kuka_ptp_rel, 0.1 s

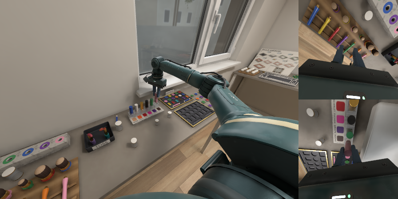R joints 83 50 -74 66 81 -97 -93, 557 -399 115, 1 0 -100, 95 30 1, 20. L joints 109 70 -100 118 -81 94 -101, 385 302 162, 1 0 -100, 51 -86 1, 30. Torso joints 330. Base. Camera 103 -48 475, 69 -45 -57, -54 -84 0

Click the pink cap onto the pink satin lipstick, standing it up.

R: PTP_REL {A1 0.78, A2 -0.02, A3 -1.29, A4 -0.26, A5 0.75, A6 0.25, A7 -0.14}
R: GRIP(0.0)
L: PTP_REL {A1 0.10, A2 -0.03, A3 0.07, A4 -0.05, A5 0.12, A6 0.13, A7 0.00}
SET_torso({t1 -1.0})
